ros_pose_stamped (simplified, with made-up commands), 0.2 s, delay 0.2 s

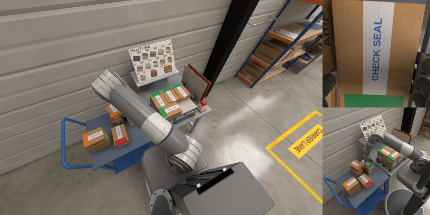R 625 162 117, 8 1 -100, 9 -100 0, 109, tips 0 -69 177, 30 63 178, 0 63 179, -30 64 178. Base. Camera 6 127 1002, 51 -24 -82, -42 -91 0
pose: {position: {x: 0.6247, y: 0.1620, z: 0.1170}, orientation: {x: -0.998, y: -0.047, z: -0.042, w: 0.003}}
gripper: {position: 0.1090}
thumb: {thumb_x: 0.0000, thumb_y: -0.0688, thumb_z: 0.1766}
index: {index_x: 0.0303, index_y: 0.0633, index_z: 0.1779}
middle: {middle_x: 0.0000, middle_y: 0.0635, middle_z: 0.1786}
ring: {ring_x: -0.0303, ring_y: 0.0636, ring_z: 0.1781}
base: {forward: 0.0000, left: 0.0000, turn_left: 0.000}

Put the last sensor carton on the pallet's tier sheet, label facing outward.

pose: {position: {x: 0.6248, y: 0.1616, z: 0.1362}, orientation: {x: -0.998, y: -0.047, z: -0.042, w: 0.005}}
gripper: {position: 0.0945}
thumb: {thumb_x: 0.0000, thumb_y: -0.0465, thumb_z: 0.1770}
index: {index_x: 0.0303, index_y: 0.0473, index_z: 0.1780}
middle: {middle_x: 0.0000, middle_y: 0.0486, middle_z: 0.1787}
ring: {ring_x: -0.0303, ring_y: 0.0486, ring_z: 0.1782}
